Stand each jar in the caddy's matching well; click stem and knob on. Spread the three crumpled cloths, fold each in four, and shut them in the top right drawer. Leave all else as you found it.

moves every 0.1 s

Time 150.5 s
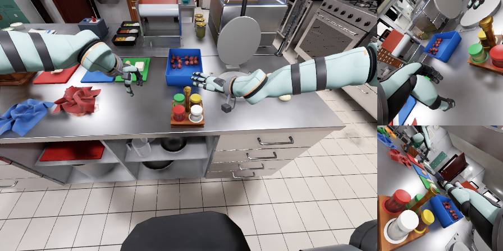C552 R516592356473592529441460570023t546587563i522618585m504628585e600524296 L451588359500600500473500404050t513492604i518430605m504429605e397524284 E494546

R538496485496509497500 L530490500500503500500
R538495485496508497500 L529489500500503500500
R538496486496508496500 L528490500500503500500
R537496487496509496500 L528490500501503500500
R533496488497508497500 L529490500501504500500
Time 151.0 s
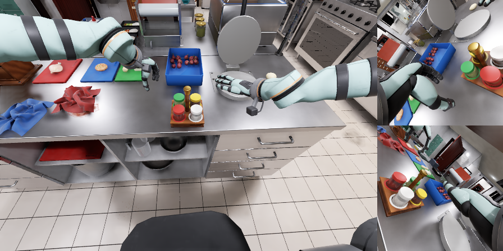C553 R539590348483595526453469583024t546587563i522618585m504628585e611518282 L468582360500600500467500406050t513492604i518430605m504429605e407521289 E494546

R528497489497507497500e514500481 L529490501500504500500
R519498492497505498500e512503486 L528490501500503500500
R512498495 L528491500500503500500
R505498497499501499500 L528491500500503499500
L528493500501503499500
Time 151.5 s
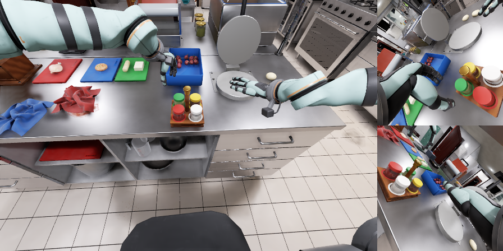C553 R548589344487596523458473587024t546587563i522618584m504628585e616518275 L483578361499600499461499408050t513492604i518430605m504429605e418520294 E494546

L528498501
L528504501500501500500
L524511501
L518518501
L509521500
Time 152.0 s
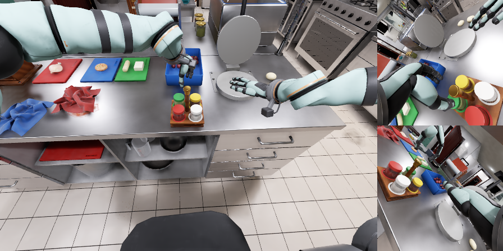C553 R548590344488597523459474587024t546587563i522618584m504628585e616518275 L498580362499600499459499409050t513492604i518430605m504429605e430523298 E494546

L501520498
L498515498
L499509498
L499503499
hold
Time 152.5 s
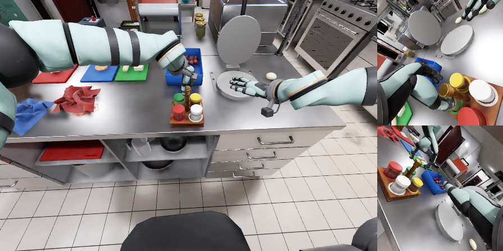C553 R548589344488597523459474587024t546587563i522619584m504628585e616518275 L499589362500600500459499409050t513492604i518430605m504429605e431527299 E494546

hold
L499499498
hold
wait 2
R498498499 L498499499
Ri500500499
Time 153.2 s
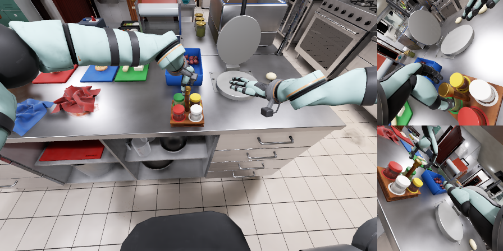C553 R548589344488597523459474587024t546587563i522619584m504628585e616518275 L499589362500600500459499409050t513492604i518430605m504429605e430527299 E494546

hold
hold
Ri500500499 Lt500495500i500505500m500505500
Ri501503496
Lt500495500i500505500m500505500
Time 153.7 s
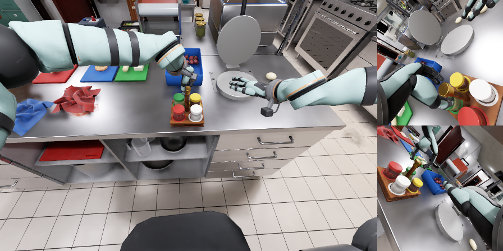C553 R548589344488597523459474587023t546587563i522617586m504628585e616518275 L499589362500600500459499409042t513488605i518434605m504434605e430527299 E494546

Lt500496500i500505500m500505500
Lt500496500i500505500m500505500
Ri500503496 Lt500496500i500505500m500505500
Lt500496500i500505500m500505500
Lt500496500i500505500m500505500
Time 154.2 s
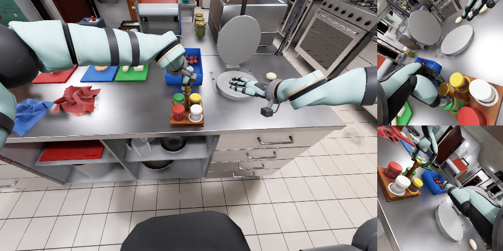C553 R548589344488597523459474587024t546587563i522618585m504628585e616518275 L499589362500600499459499409030t513483605i518441605m504441605e430527299 E494546

Lt500501500i500505500m500505500
Lt500501500i500505500m500505500
Li500505500m500505500
Li500499500m500505500
Li500499500m500505500
Lt500495499i500504499m500500499
Lt501490498i500508498m500502498
hold
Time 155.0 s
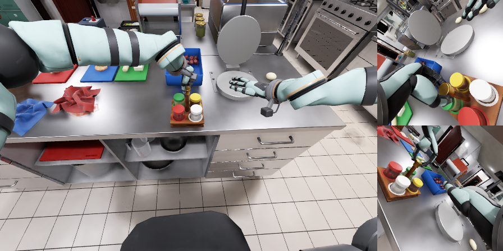C553 R548589344488597523459474587024t546587563i522618584m504628585e616518275 L499589362500600500459499409024t513483604i518446605m504447605e430527299 E494546

L499498498t500490498m500503499
Lt500490498i499508498m500503499
hold
Lt501490498m500504499
Lt501489498
hold
hold
Li500509497
Lt501488498
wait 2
Lt501487497
hold
Li499510497m500504498
hold
Ri500500499
hold
L499497498
Ri500500499
Ri500504496 L499496499
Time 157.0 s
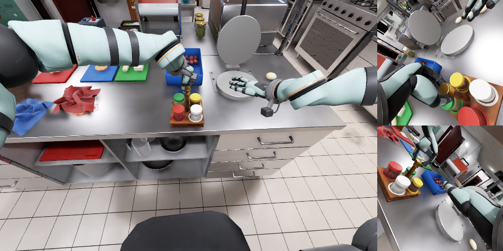C553 R548590344488597523459474587023t546587563i522616586m504628585e616518275 L499589362500600499459499409023t513482604i518446605m503448605e430527299 E494546

hold
hold
hold
Ri500500499
hold
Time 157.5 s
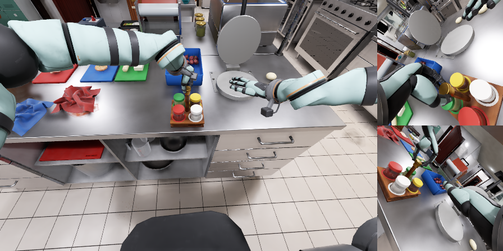C553 R548589344488597523459474587025t546587563i522619583m504628585e616518275 L499589362500600499459499409022t513482604i518446605m503448605e430527299 E494546

hold
Ri500500499
Ri500500499
Ri501503496
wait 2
Ri500503496 L499497498t500493499i499505499m500502500
L499498498t500499500i500501500m500501500
Lt500501500i500499500m500499500
Lt500502500i500499500m500498500
Lt500502500i500498500m500497500
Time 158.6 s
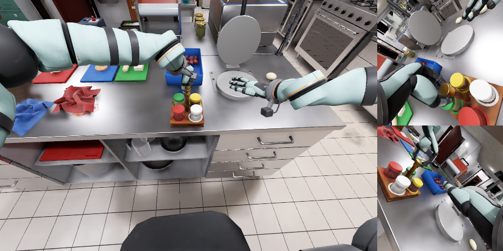C553 R548589344488597523459474587024t546587563i522618585m504628585e616518275 L499589362500600500459500409025t512484605i518444606m503447605e430527299 E494546

Lt500503500i500497500m500497500
Lt500507500i500490500m500488500
Lt500510500i500486500m500485500
Lt500507500
Lt500502500i500494499m501493500
